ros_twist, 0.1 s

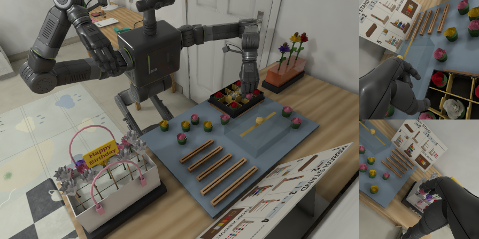R 296 -324 354, 0 0 -100, 99 11 0, 96, tips 15 -12 123, 21 106 124, 4 106 125, -13 107 122, -28 104 102. L 524 162 113, 0 0 -100, -70 71 0, 29, tips 15 -16 125, 15 -78 126, 6 -43 74, -10 -40 66, -21 -39 59. Base. Camera 1021 -546 723, -60 42 -67, 62 78 -6

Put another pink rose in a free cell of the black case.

right_twist: {linear: {x: 0.000, y: 0.000, z: 0.000}, angular: {x: 0.00, y: 0.00, z: 0.00}}
right_gripper: {position: 0.096}
right_thumb: {thumb_x: 0.000, thumb_y: 0.000, thumb_z: 0.000}
right_index: {index_x: 0.000, index_y: 0.000, index_z: 0.000}
right_middle: {middle_x: 0.000, middle_y: 0.000, middle_z: 0.000}
right_ring: {ring_x: 0.000, ring_y: 0.000, ring_z: 0.000}
right_little: {little_x: 0.000, little_y: 0.000, little_z: 0.000}
left_twist: {linear: {x: 0.033, y: -0.214, z: -0.001}, angular: {x: 0.00, y: 0.00, z: 0.00}}
left_gripper: {position: 0.029}
left_thumb: {thumb_x: 0.000, thumb_y: 0.000, thumb_z: 0.000}
left_index: {index_x: 0.000, index_y: 0.000, index_z: 0.000}
left_middle: {middle_x: 0.000, middle_y: 0.000, middle_z: 0.000}
left_ring: {ring_x: 0.000, ring_y: 0.000, ring_z: 0.000}
left_little: {little_x: 0.000, little_y: 0.000, little_z: 0.000}
cmd_vel: {linear: {x: 0.000, y: 0.000}, angular: {z: 0.00}}
